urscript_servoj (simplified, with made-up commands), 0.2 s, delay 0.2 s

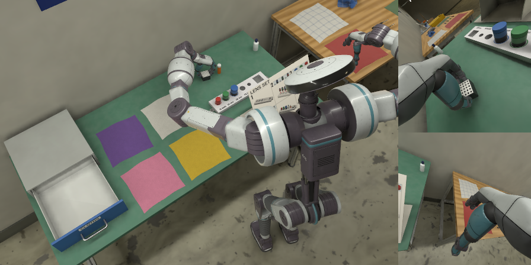R joints 70 107 -50 131 70 -52 47, 518 -502 281, 0 0 -100, 99 -15 0, 119, tips 21 -14 152, 30 130 154, 6 130 155. L joints 82 34 -56 62 95 -77 -72, 833 222 38, 0 0 -100, -4 100 0, 45, tips 21 -24 153, 30 -89 155, 6 -90 154. Torso joints 474. Base. Camera -620 606 1742, 52 -11 -85, -28 -96 -5
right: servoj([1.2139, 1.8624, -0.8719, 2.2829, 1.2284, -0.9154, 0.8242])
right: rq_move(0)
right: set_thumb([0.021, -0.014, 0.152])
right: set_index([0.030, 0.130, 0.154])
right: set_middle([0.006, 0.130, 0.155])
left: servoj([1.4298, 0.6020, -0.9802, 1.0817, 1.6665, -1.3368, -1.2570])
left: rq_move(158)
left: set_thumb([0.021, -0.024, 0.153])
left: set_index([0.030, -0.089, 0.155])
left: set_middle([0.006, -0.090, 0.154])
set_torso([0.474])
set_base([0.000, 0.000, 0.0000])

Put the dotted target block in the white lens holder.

right: servoj([1.2141, 1.8636, -0.8727, 2.2836, 1.2284, -0.9141, 0.8243])
left: servoj([1.4427, 0.6144, -0.9720, 1.1131, 1.6667, -1.3556, -1.2275])
left: rq_move(190)
left: set_thumb([0.022, -0.038, 0.151])
left: set_index([0.030, -0.080, 0.153])
left: set_middle([0.006, -0.085, 0.153])
set_base([0.000, 0.000, 0.0001])
